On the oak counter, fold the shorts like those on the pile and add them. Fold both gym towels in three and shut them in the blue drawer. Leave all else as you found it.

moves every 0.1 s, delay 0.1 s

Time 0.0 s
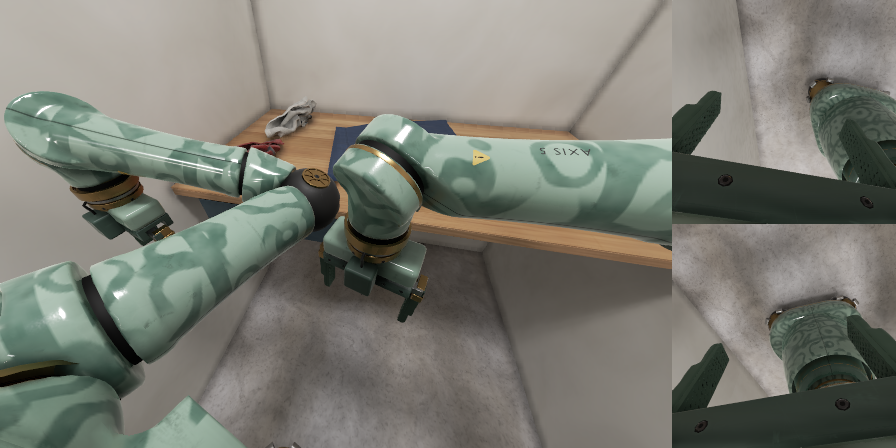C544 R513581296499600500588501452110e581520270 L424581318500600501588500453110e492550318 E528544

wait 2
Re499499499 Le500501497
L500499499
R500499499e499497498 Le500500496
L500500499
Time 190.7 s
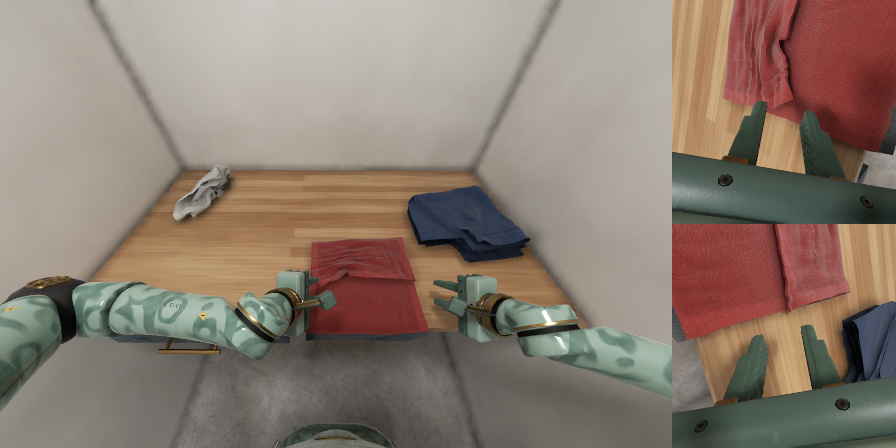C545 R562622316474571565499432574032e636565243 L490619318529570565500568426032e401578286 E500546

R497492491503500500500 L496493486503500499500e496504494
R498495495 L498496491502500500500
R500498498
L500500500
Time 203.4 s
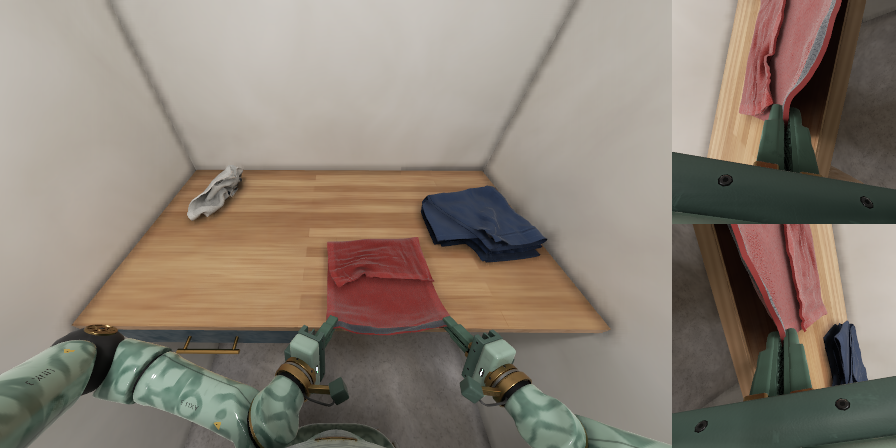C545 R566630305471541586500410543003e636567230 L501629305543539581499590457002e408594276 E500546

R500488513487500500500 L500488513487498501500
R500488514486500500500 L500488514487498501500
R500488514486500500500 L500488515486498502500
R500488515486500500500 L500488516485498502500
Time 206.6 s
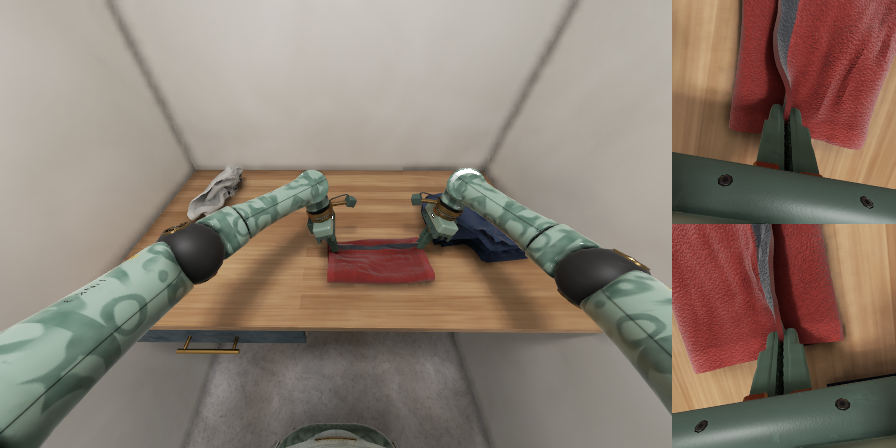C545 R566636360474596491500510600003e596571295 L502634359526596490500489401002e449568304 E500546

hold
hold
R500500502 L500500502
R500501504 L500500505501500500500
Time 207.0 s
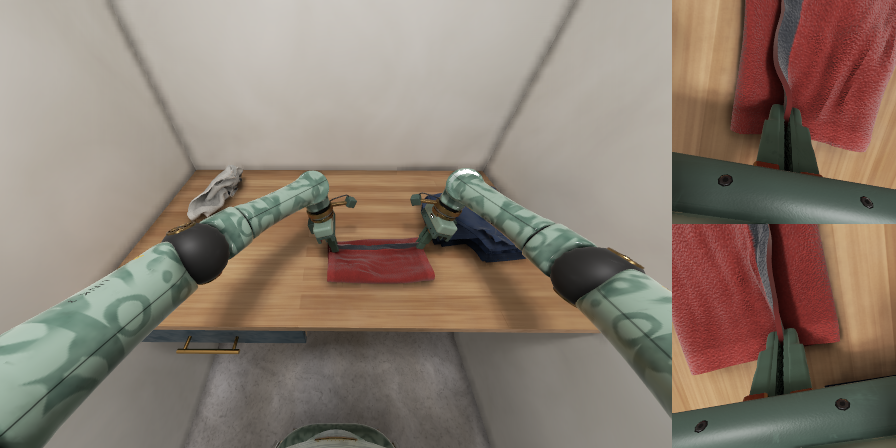C545 R566636360474596491500510600003e595571296 L502634359526596490500490401002e450568304 E500546

R500501506 L499500506
R499500505501500500500 L499500505
R499499503
L500499501501500501500
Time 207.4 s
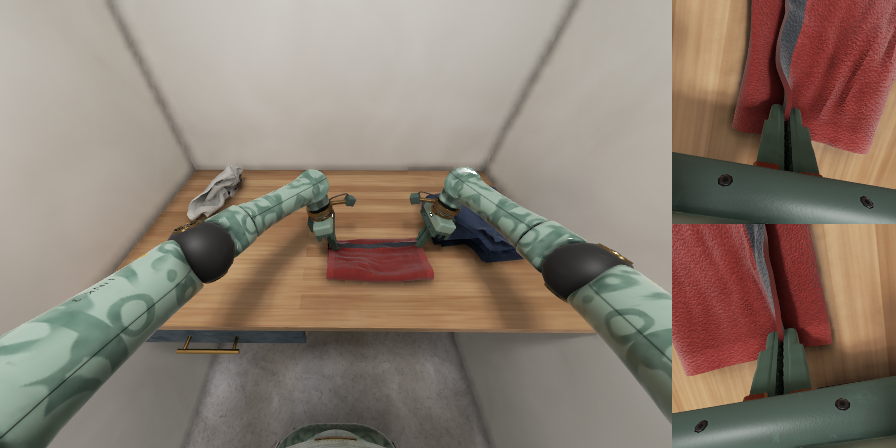C545 R566636362474596491500509600003e593570297 L501634362526596491500491400002e453567304 E500546

hold
L499500499500500500500
hold
R501500499500500500533 L500500499500500500533
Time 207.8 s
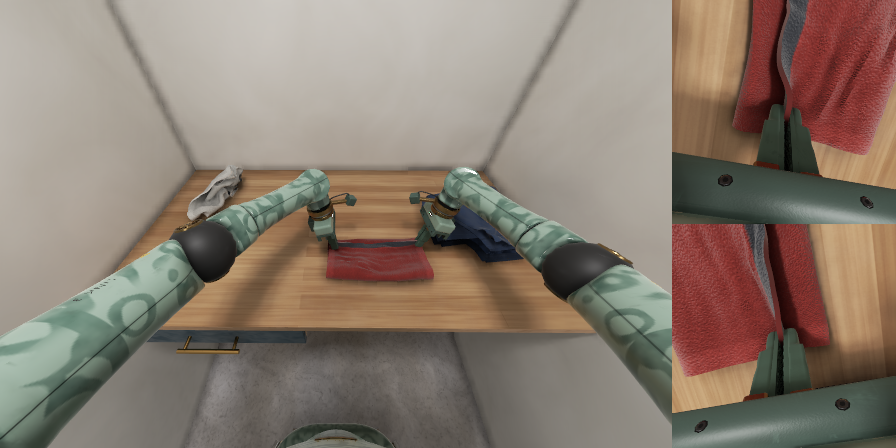C545 R566636363474596491500509600003e593570297 L501634362525596492500491400002e452567304 E500546

hold
hold
R499499500
hold
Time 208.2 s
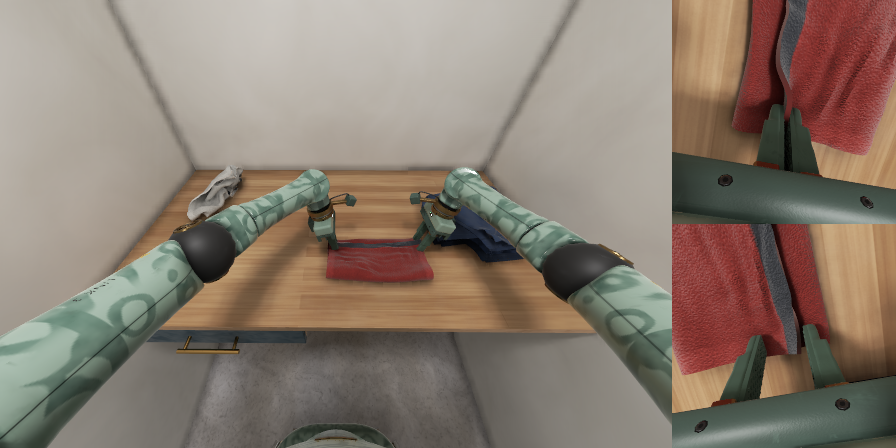C545 R566636362474596491500509600036e593571297 L501634362525596492500492400004e452567304 E500546

hold
hold
hold
hold
R500499508503500499500 L500499508503500499500
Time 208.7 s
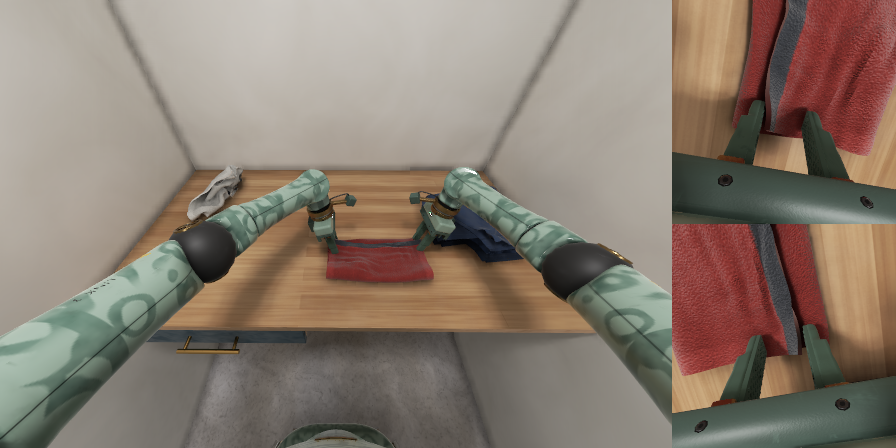C545 R566636363474596491500509600036e593570297 L501634362525596492500491400035e452567304 E500546

R501499517507500499500 L501499517506500499500
R500498521509500500500 L501499521509500500500
R500498519510500500500 L501498520510500500500
R498494512509500500500 L499494514509500500500
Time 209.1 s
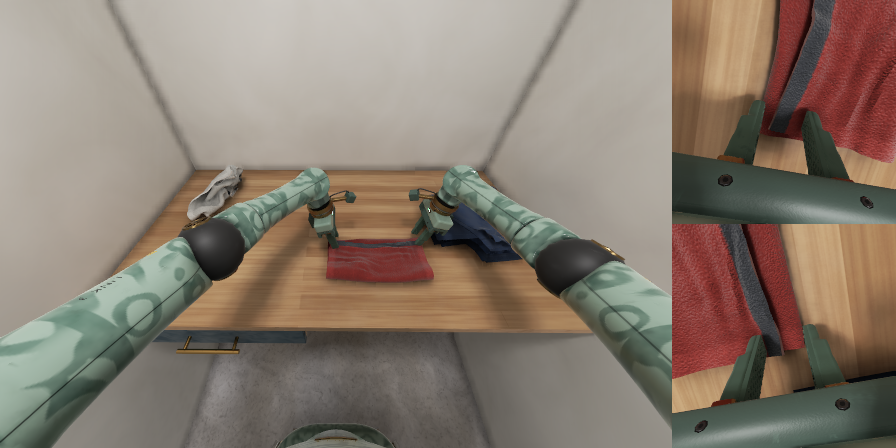C545 R566636370474597502500498600036e591570298 L501634369526597502500502400035e456565304 E500546

R497490505508500500500 L496490506507500500500
R497483501506500500500 L495484502506500500500
R496477499505500500500 L495478500505500500500
R497473498505500500500 L496474500505500499500e473491504
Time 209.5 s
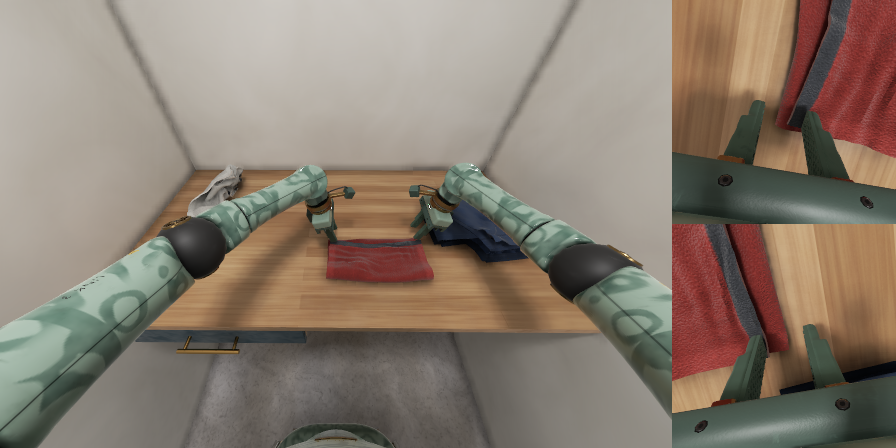C545 R565629372474596511500488599036e597570296 L500628371526596511500511401035e446565306 E500546

R498472496504500500500 L496473498504500500500
R498473496503500500500 L497474498503500500500
R498477496503500500500 L498477497503500500500
R499486498e508493498 L499486499
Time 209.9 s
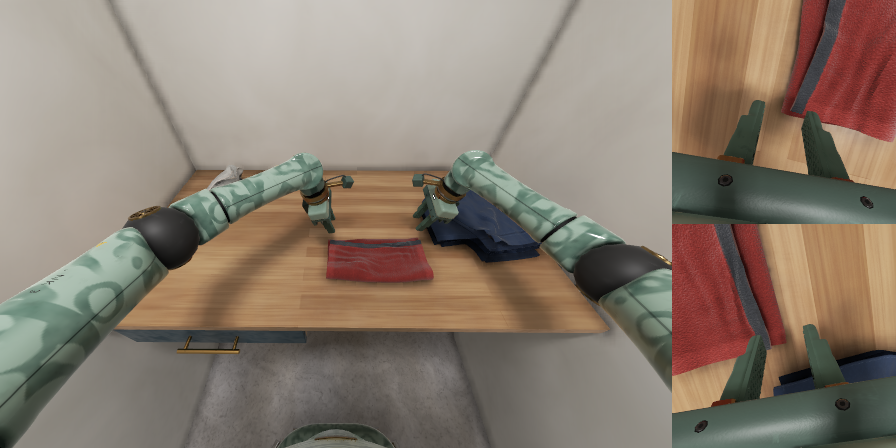C545 R564620371475595516500483599036e601568294 L499619371526595516500516401035e439562307 E500546

R499495499
hold
hold
L500499499
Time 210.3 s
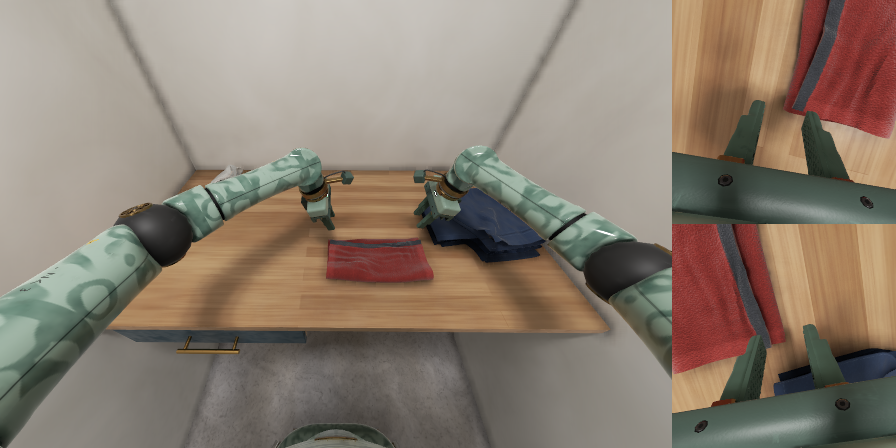C545 R564618371475595517500482598036e603566294 L499616371526595517500517402035e436561307 E500546

R500499499
R497499500501499501494 L498498499499497500516
R493497502504498501500 L494496500498490500500
R488496503507497501500 L491495501497484500500
R487495503508497501500 L490494501496481501500
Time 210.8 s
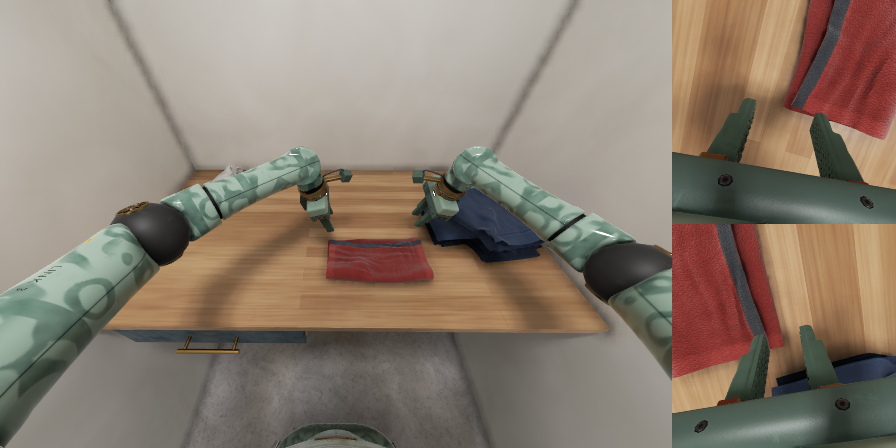C545 R562617371474594520498479598030e603566293 L497616371525595517509516402051e436560307 E500546

R487495503508497502500 L490494501496481501500
R487495504508497502500 L490494501496482501500
R487495504508496502500 L490495500496483501500
R487494503508496501500 L490495500496482501500
